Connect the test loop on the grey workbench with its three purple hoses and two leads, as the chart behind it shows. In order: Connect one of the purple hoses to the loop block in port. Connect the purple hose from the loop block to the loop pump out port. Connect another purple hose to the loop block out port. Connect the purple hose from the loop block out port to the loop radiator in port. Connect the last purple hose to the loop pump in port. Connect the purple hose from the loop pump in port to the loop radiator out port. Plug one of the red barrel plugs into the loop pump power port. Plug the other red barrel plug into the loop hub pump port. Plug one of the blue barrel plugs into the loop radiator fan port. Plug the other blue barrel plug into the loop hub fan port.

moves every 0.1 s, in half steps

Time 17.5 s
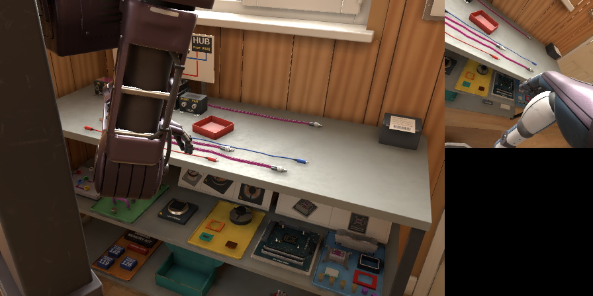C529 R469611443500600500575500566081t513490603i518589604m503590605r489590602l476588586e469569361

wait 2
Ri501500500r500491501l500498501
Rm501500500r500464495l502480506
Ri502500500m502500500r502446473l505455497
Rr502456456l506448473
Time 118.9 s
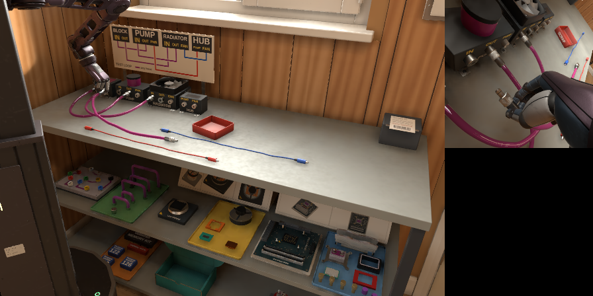C529 R381633603476597504593524473007t517531604i519552606m505549605r492536547l482535542e411542579

R515512504497538494500
R518516514498536496500
R522520532498526498500
R524522545500514498500
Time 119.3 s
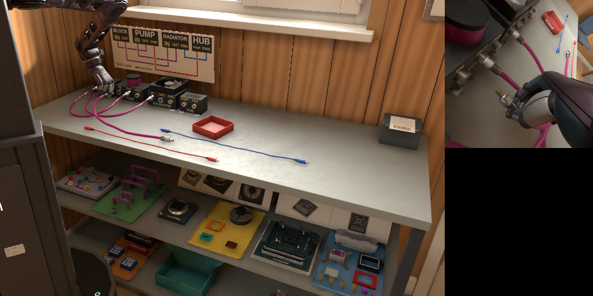C529 R385637607480598507586521453007t517531604i519552606m505549605r492536547l482535542e408544580

R522520546
R515514536
R508506519
R503502506
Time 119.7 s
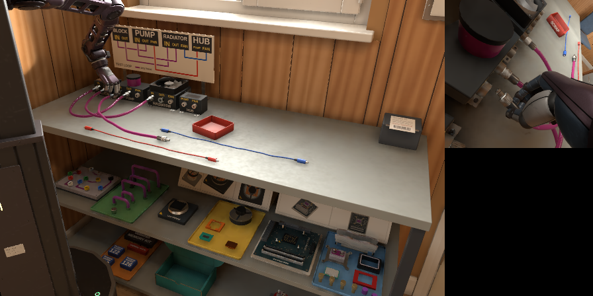C529 R388640614481598507585521452007t517531604i519552606m505549605r492536547l482535542e404547581

hold
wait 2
R500498498500496500500
R498496498502490500500
R498496498504484498500
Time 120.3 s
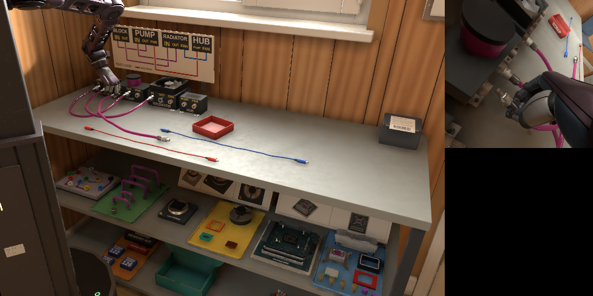C529 R388640614480598507586521454007t517531604i519552606m505549605r492536547l482535542e404547581

R498498500504482498500
R498498500502482498500
R498498500502482500500
R498498500504484500500
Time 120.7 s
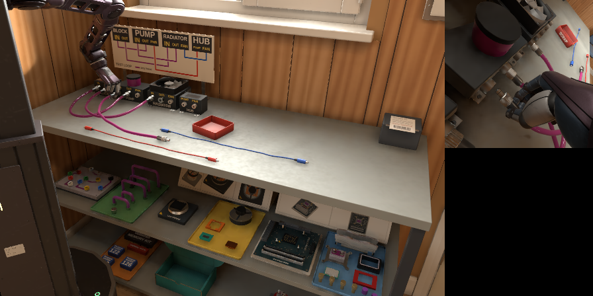C529 R388640614481598507592520467007t517531604i519552606m505549605r492536547l482535542e405546581

R498498498504486500500
hold
hold
hold
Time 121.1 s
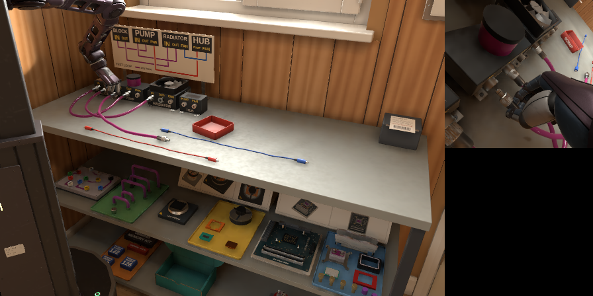C529 R388639614480598507594521473007t517531604i519552606m505549605r492536547l482535542e406546581

R501498506500498500500
R503498512500496498500
R506498513
R505500509
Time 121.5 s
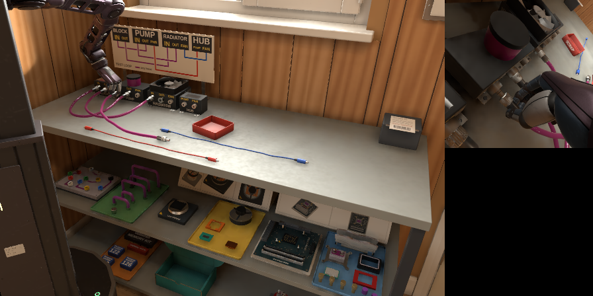C529 R389639617481598506595520475007t517531604i519552606m505549605r492536547l482535542e405546581

R503500506
R500498502
hold
hold
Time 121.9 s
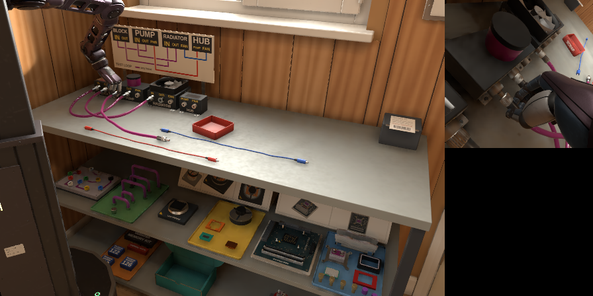C529 R389640617481598506595520475007t517531604i519552606m505549605r492536547l482535542e405546581

R504498520
R511496537
R508496533
hold
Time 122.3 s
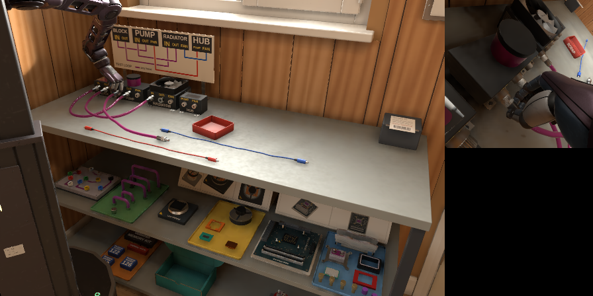C529 R390639620481598505595520474007t516531604i518552606m504549605r492536547l482535542e403547582

R502498518
hold
hold
R499498506
R498498496
